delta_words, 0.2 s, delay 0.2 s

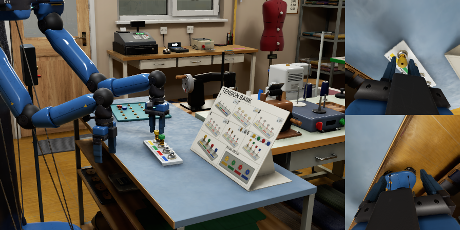R -249 605 1466, 0 100 0, -36 0 -93, 94. L -60 581 1691, 0 100 0, 89 0 -46, 34. Base. Camera 652, 0 29 96, 100 -1 0

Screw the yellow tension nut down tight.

R right 0 L away 1 ccw 11 close 19 B500500500
